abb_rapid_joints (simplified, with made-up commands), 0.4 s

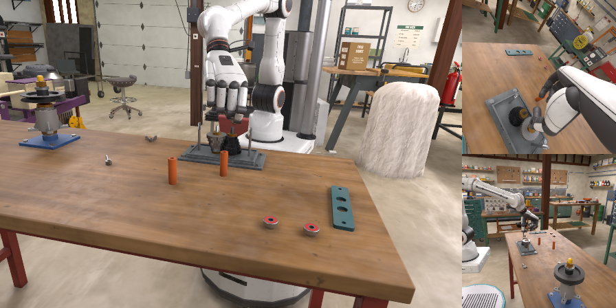R joints 6 -7 116 20 61 -85, 531 65 123, 0 -1 -100, 71 71 -1, 15, tips 24 41 155, 24 93 156, 9 61 104, -14 57 89, -31 57 80. Torso joints 357. Base. Camera 1264 429 334, -84 -41 -35, -46 89 5
MoveAbsJ [6.1,-7.0,116.3,19.7,60.5,-85.5], v10, fine, tool0;
g_MoveTo 14.9;
Set_thumb [24.5,40.7,154.8];
Set_index [24.3,92.6,156.4];
Set_middle [9.0,61.2,103.8];
Set_ring [-14.1,57.3,89.5];
Set_little [-30.9,56.6,80.3];
Set_torso [357.1];
Set_base [0.0,0.0,0.0];

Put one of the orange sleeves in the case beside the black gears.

MoveAbsJ [3.6,4.7,107.5,22.4,55.8,-84.3], v200, fine, tool0;
g_MoveTo 15.3;
Set_thumb [24.4,40.7,154.8];
Set_index [24.1,92.4,156.3];
Set_middle [9.0,62.0,105.2];
Set_ring [-14.1,57.4,93.5];
Set_little [-30.7,56.5,83.1];
Set_base [0.1,-0.1,0.0];
